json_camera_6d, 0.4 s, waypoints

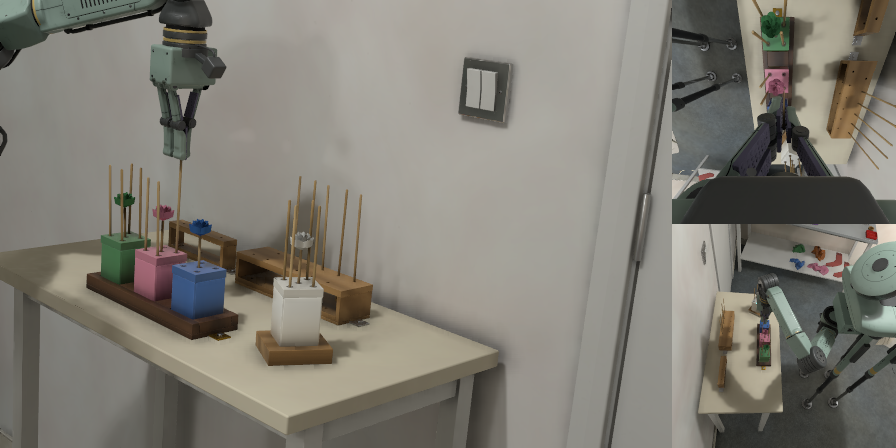R -232 -115 1549, -9 97 24, 71 -11 69, 2. Base. Camera 520, 8 -97 -23
{"arm": {"position": [-0.232, -0.115, 1.549], "rotation": [-0.694, -0.232, 0.681, 0.714, -0.108, 0.691], "gripper": 0.002}, "base": [0.000, 0.000, 0.000]}

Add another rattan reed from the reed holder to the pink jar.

{"arm": {"position": [-0.237, -0.058, 1.562], "rotation": [-0.695, -0.232, 0.681, 0.714, -0.115, 0.690], "gripper": 0.000}, "base": [0.000, 0.000, 0.000]}
